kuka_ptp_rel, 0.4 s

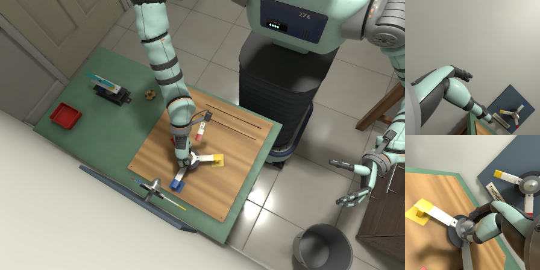R joints 130 39 -146 103 38 -19 128, 569 -122 53, 0 1 -100, 95 31 0, 20, tips 11 21 105, 20 54 106, 6 54 105. L joints -4 40 9 124 100 -14 41, 473 283 178, 48 -87 12, -86 -49 -12, 81, tips 13 10 103, 18 -89 104, 3 -89 105. Torso joints 197. Base. Camera 722 125 867, -27 -27 -92, -48 87 -11

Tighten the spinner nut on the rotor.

R: PTP_REL {A1 -3.97, A2 -4.97, A3 11.82, A4 -4.70, A5 47.99, A6 -37.41, A7 14.83}
R: GRIP(5.7)
L: PTP_REL {A1 0.09, A2 -0.28, A3 -0.08, A4 -0.22, A5 0.23, A6 -0.23, A7 -0.39}
SET_torso({t1 0.9})
